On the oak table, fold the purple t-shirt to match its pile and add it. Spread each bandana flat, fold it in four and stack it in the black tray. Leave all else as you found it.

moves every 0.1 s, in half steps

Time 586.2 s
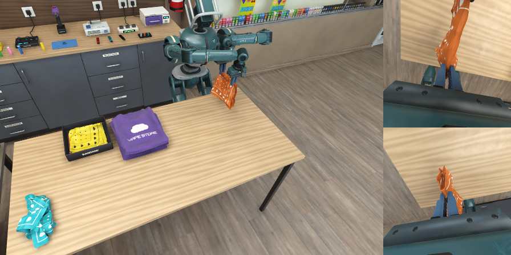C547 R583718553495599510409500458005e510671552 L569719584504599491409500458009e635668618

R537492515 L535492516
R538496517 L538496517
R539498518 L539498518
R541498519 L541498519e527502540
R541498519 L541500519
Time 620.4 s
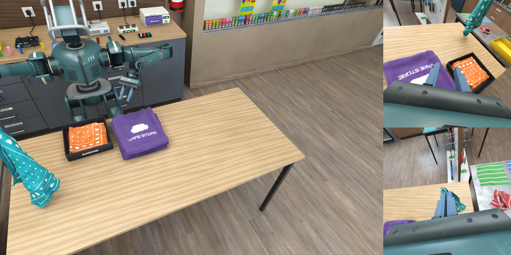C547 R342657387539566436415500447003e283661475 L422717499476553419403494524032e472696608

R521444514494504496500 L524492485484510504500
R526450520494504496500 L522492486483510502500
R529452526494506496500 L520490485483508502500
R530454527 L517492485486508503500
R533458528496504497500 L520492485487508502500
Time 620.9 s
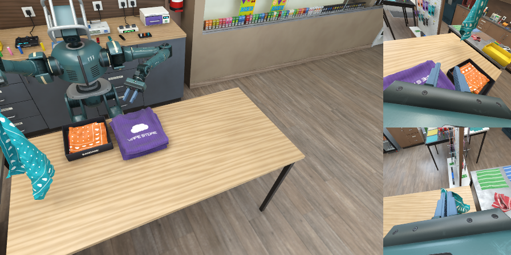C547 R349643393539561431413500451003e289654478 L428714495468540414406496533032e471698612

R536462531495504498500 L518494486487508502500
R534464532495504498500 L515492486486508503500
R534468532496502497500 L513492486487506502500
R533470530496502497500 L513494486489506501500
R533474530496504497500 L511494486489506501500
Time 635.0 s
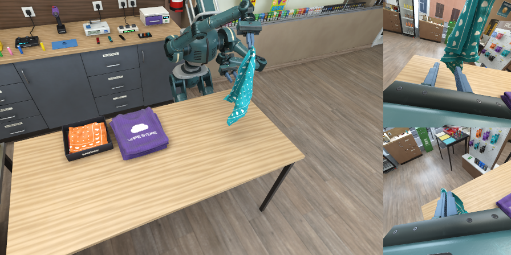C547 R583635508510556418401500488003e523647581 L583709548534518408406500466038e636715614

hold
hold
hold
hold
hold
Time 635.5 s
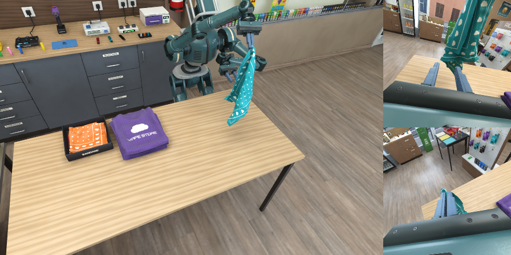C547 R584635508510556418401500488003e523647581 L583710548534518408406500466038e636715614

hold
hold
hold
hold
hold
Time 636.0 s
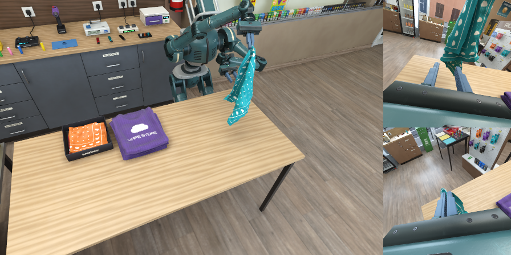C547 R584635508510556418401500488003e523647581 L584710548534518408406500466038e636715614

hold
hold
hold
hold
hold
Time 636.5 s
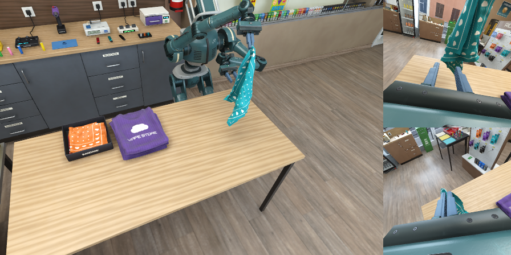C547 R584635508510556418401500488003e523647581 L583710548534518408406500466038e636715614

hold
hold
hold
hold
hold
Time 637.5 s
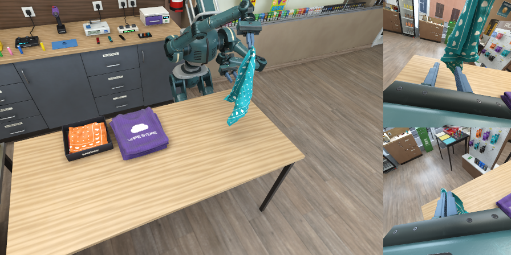C547 R584635508510556418401500488003e523647581 L583710548534518408406500466038e636715614

hold
hold
hold
hold
R496502500500492509500 L504500507500506500500
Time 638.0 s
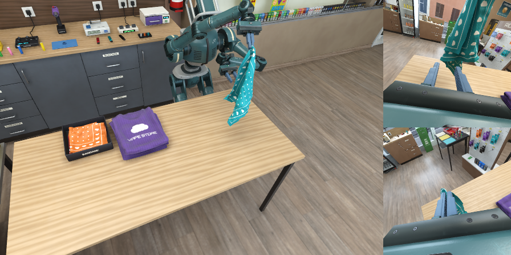C547 R584635508510556418401499487003e523647581 L583710548533518407406500466038e636715614

R494502501498484517500 L510500515500512500500
R492502502497478520500 L514500518500516500500
R492502502498478521500 L514500518500516500500
R489502501498476523500 L515502517500518500500
R492502502497476524500 L515502517500518500500
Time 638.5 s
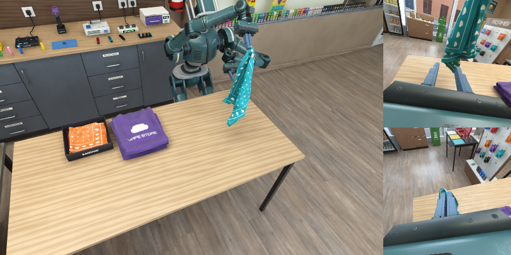C547 R581635508516556419408479467003e513644576 L587710553519518403402500481038e646715625

R492500502498480521500 L512500514500514500500e534490548
R494500501498484517500 L508500512500512500500
R494502501498486514500 L509500509500510500500
R494502501498486514500 L509500509500510500500
R494500501498484514500 L511500508499510498500
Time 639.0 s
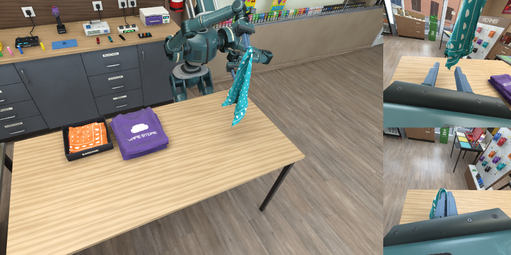C547 R579635508520557420418465455003e508643574 L590710556508518402400500492038e653713637

R495502503498484514500 L511502508499512498500
R495502503498484514500 L508502507500512500500
R494502501498484514500 L508502507500510500500
R494502501497484515500 L510500506500510500500
R494502501498486517500 L512500505500512500500
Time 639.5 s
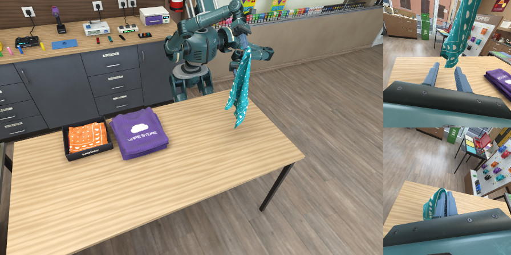C547 R578636509523558422432453444003e503642572 L593710557498518402400500502038e657712648

R495500503498484517500 L512500505500512500500
R495500503497484515500 L512502505500510500500
R491502500495484516500 L510500506500510500500
R491502500496484518500 L512500505500510500500
R492502502496484518500 L513500504500510500500
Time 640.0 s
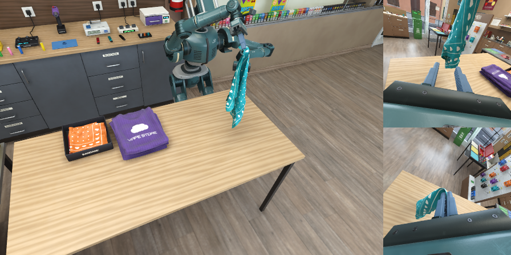C547 R576636509526559423449441437003e500642570 L596710559488518402401500512038e660710659

R492502502495484516500 L512502505500510500500
R492502502495484516500 L511502503500510500500
R492502502496482518500 L511502503500510500500
R492502502494482519500 L513502504500512500500
R492504502494484519500 L512502505500512500500
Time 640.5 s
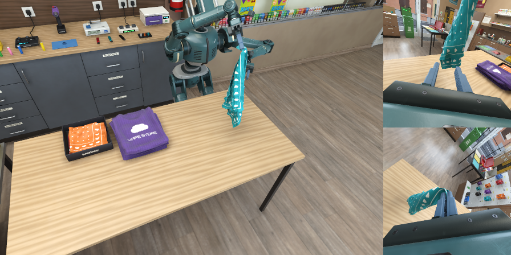C547 R574637510528559424471430434003e495642569 L599711560478518404403500523038e661707668

R490502503496484518500 L511500503500510500500
R490502503496482518500 L511500503500510500500
R492502502494482519500 L511502503500510500500
R492502502494482519500 L513502503500510500500
R492502502496482518500 L511502503502512499500
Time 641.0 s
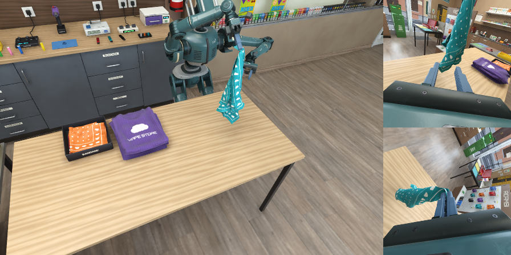C547 R571637510530560426494424435003e492642568 L602711561468517407405500532038e661704674

R492502502496484518500 L510502502502512499500
R492504502494484519500 L507502501499512498500
R493502504496484518500 L510502502500510500500
R495500503497488511500
hold
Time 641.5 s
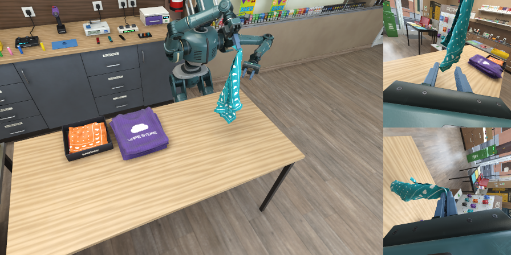C547 R569638511531561428513422439003e489642567 L604711562461518410408500539038e661700677

hold
hold
hold
hold
hold
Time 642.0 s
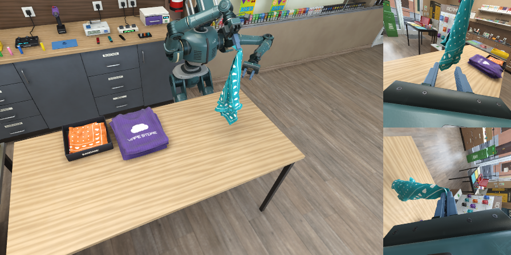C547 R569638511531561428513422439003e489642567 L604711562461518410408500539038e661700677

R497502499497494508500 L503502501500504500500
R494502501495486516500 L504502500500508500500
R492502502494482519500 L504502500500510500500
R493502504494482519500 L506502499500510500500e495444496
R493502504493484517500 L503500496500508500500e494426488
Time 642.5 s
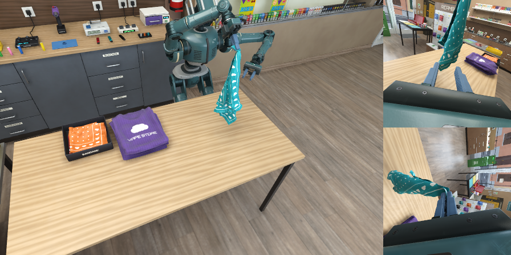C547 R568638511532562429532422446003e487643567 L605711561454517413411499546038e661692677

R493502504494486514500 L507502496499506498500e489414488
R494502501495486516500 L515502499e487432493
R495500503493484517500 L518500500502506499500e492462497
R496500505493484517500 L512504501502508499500e495484496
R493502504494484519500 L508506498502508499500e498494492
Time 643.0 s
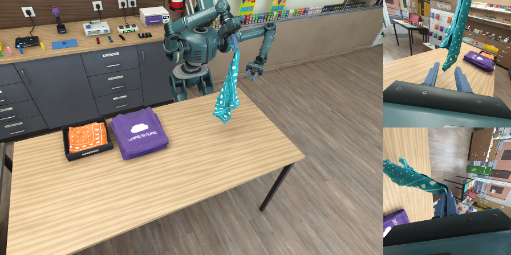C547 R566639512532563429551425457003e485643566 L608712561449517416414500552038e658678675

R492502502494484519500 L507502496500508500500e498492492
R492502502493484517500 L507502496500508500500e498492492
R495502503493484517500 L505502497500508500500e499498489
R495500503493484517500 L504502495500508500500e500494491
R495500503493484517500 L504502495500508500500e499494489
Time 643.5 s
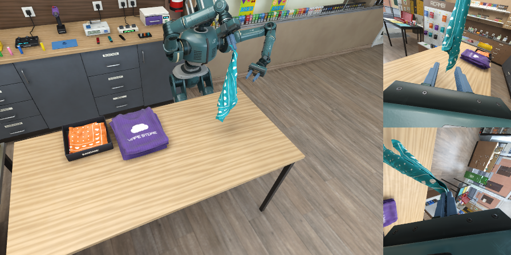C547 R564639513533563430568433471003e483643566 L610712560443517420419500558038e658677672

R495502503493484517500 L504502495500508500500e499494489
R495502503493484517500 L504502495500508500500e500496491
R497502504493484517500 L503502496500506500500e499498489
R497500504495486516500 L502502495500506500500e501500488
R495500503495486516500 L502500495500506500500e501502488
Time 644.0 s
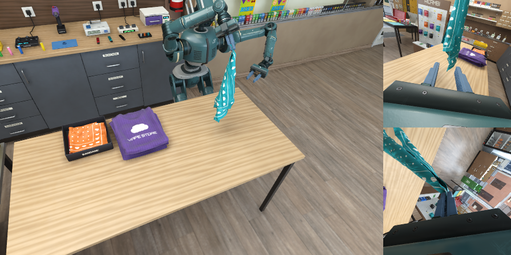C547 R563640514533564431581443486003e482643566 L611713559437517424423500564038e658676669

R495502503495484516500 L504500495500506500500e501502493
R496502502495484516500 L502502495500506500500e501504488
R497500504495486516500 L502502495500506500500e501504488
R497502504494486514500 L502500495500506500500e501504488
R496502502494486514500 L502500495500506500500e502506490
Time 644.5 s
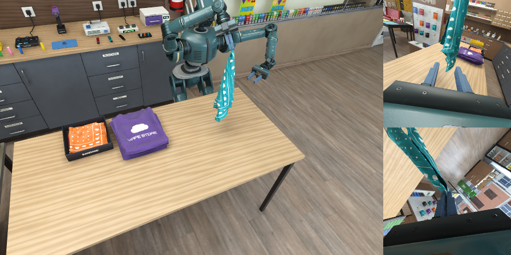C547 R562640514533565432590456501003e481643566 L611713557433517428427500568038e658677667

R496500502494488514500 L499500494500506500500e502506490
R498502501494488514500 L501502493500504500500e501506488
R499502503494486514500 L500500496500504500500e500504491
R495502503493484517500 L502500495500506500500e501506488
R495500503493480522500 L500500491500508500500e501506484
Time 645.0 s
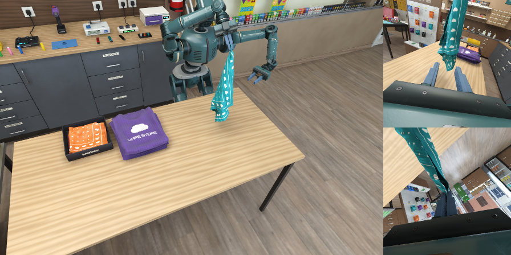C547 R561640515532566432594470516003e480643566 L611713556429518432431500572038e658678664

R496500505492478524500 L499502489500510500500e500504478
R497502504491478522500 L499502489500510500500e499506476
R496502505490480521500 L499500489500508500500e499506480
R496502505490482521500 L496502488500506500500e499506480
R497500504493486517500 L498500492500506500500e500506487
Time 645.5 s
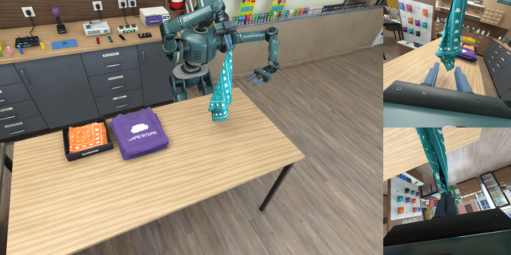C547 R560641516531567432593492535003e479643566 L611714553424518437436500577038e658679658

Le500504491
L502500499
hold
hold
hold
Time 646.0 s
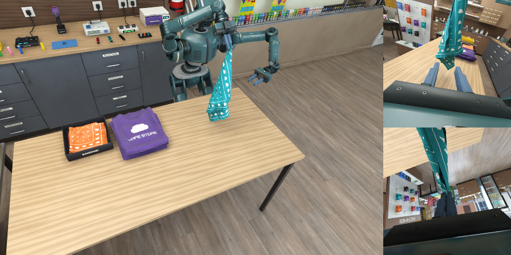C547 R560641516531567433593494537003e479643566 L611714552423518438437500578038e658680657

hold
hold
hold
hold
hold
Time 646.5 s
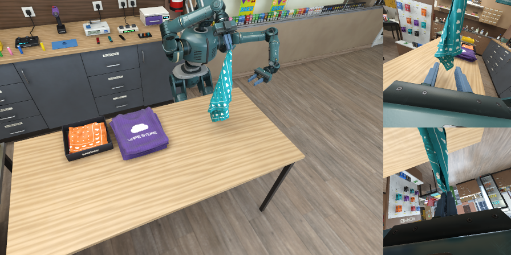C547 R560641516531567433593493537003e479643566 L611714553423518438437500578038e658680657

hold
hold
hold
hold
hold
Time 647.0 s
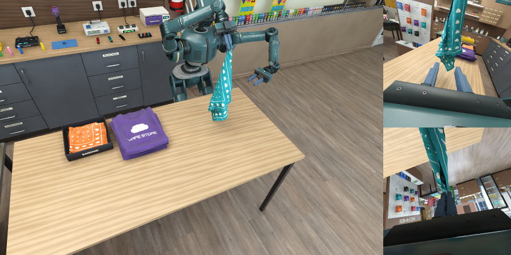C547 R560641516531567433593493537003e479643566 L611714553423518438437500578038e658680657

hold
hold
hold
hold
hold
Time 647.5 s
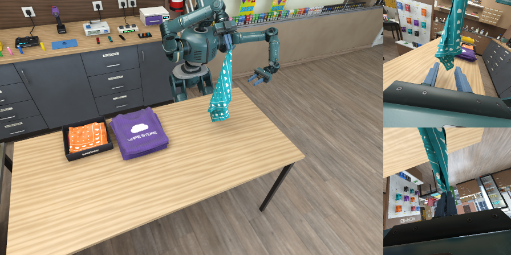C547 R560641516531567433593493537003e479643566 L611714553423518438437500578038e658680657

hold
hold
hold
R502500499504506494500
R502500499506512486500
R502500499507516483500
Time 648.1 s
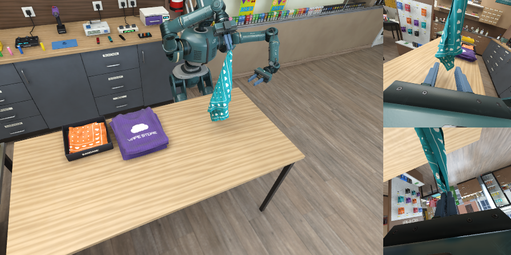C547 R560641516532567433594488532003e479643566 L611714553423518438437500578038e658680657

R501498497509518482500
R502500499510522479500
R502500499510522477500
R502500499508518480500
R501498497506516486500
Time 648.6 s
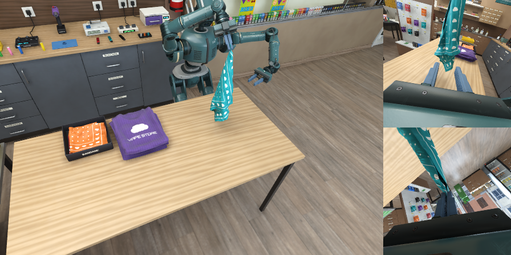C547 R561641516532567433594468513003e480643566 L611714553423518438437500578038e658680657

R502498499507514487500
R502500499506512486500
R500500500506514486500
R499500498506514486500
R502498499506514486500
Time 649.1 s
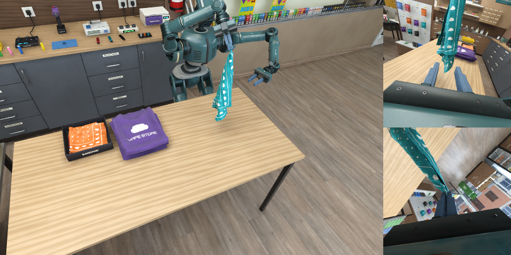C547 R561641515532567433590456498003e480643566 L611714553423518438437500578038e658680657

R502500499506514486500
R502500499505514488500
R502500499505512488500
R502498499506512486500
R500498500506514486500
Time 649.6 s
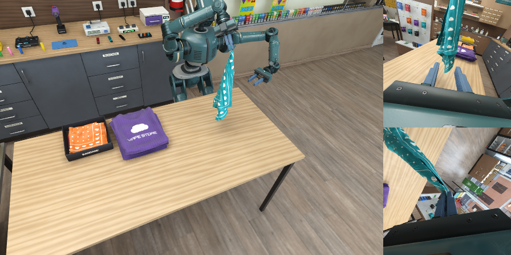C547 R562641515532567433582445484003e481643566 L611714553423518438437500578038e658680657

R499500498506514486500
R502500499506514486500
R502500499507512487500
R502500499507514487500
R502500499507518483500e501494506
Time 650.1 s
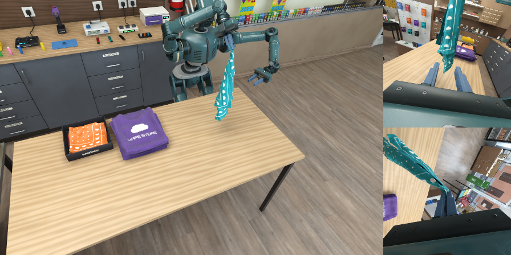C547 R562641515531567433572437470003e482643566 L611714553423518438437500578038e658680657

R502500499509522478500
R502498499509520478500
R502500499510520479500
R502500499509518482500
R502500499508514485500
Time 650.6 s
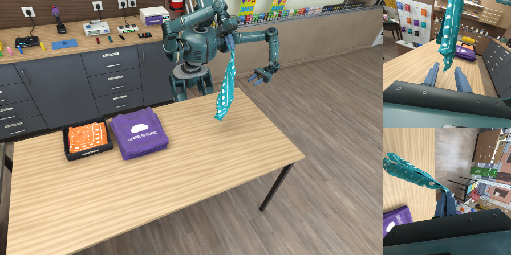C547 R562640514531567433551428453003e482643566 L611714552423518438437500578038e658680657

R500500500504508491500
R500500500
hold
hold
hold
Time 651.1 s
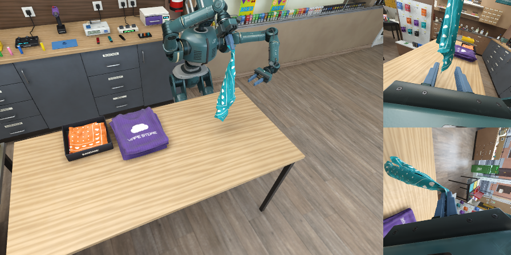C547 R562640514532567433547427450003e482643566 L611714553423518438437500578038e658680657

hold
hold
R501498502
hold
hold
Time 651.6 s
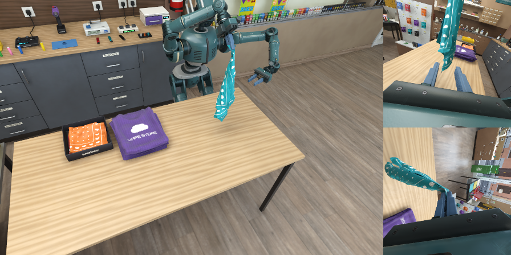C547 R563640515532567433547427450003e482643566 L611714553423518438437500578038e658680657

hold
hold
hold
hold
hold
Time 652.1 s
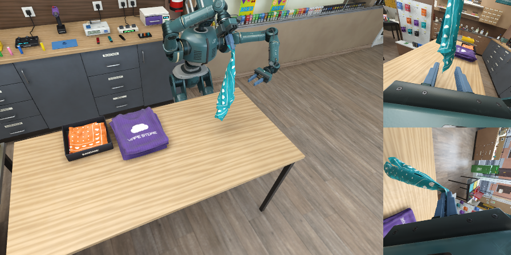C547 R563640515532567433547427450003e482643566 L611714553423518438437500578038e658680657

hold
hold
hold
hold
hold
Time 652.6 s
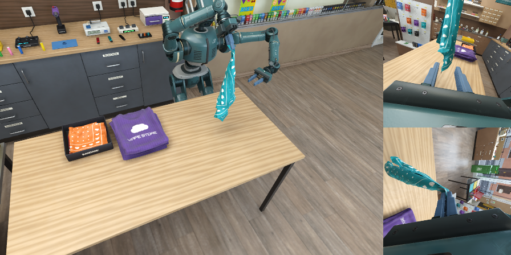C547 R563640515532567433547427450003e482643566 L611714553423518438437500578038e658680657

hold
L490502503497494499503
L480502506494488496500
L475502508493484495500e508522529
L474502507492482493500
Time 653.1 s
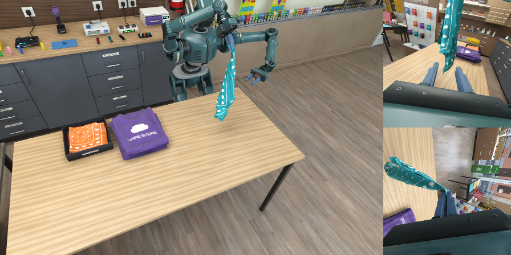C547 R562640515532567433547427450003e482643566 L607714554430517431430505571041e659682661

L473504505489482492500
L471502504487482493500
L467502501487480493500
R500500500 L466504500489478492500
L469504496489478492500
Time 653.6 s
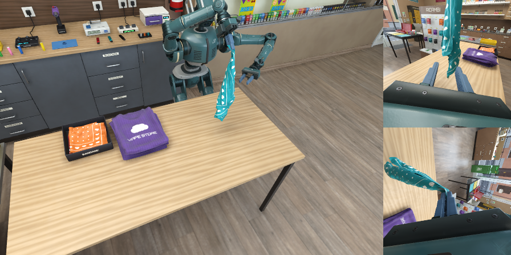C547 R562640515532567433547427450003e482643566 L598715554446514417419518556041e661693665

L472504494489480492500
L473502491489478492500
L470500486488476490500
L470500482489478488500e489550456
L471500479490478485500
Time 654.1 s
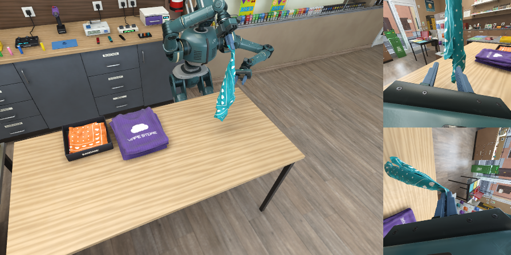C547 R562640514532567433547427450003e482643566 L590716550465510407413532536041e659712658

L472502476492478484500
L473502473492480484500
L475502473492482484500
L478504471493482486500
L478502471493482486500
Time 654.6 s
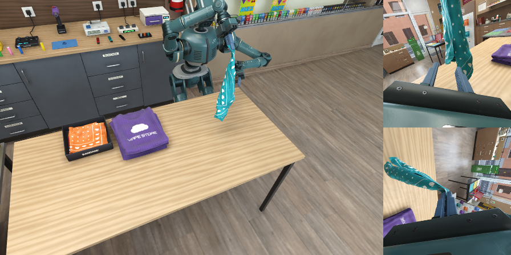C547 R562640515532567433547427450003e482643566 L583717543484507402414548518041e653720642

L481502472494484488500
L482502473495486489500
L484502474495488489500
L490502480496492493500
hold
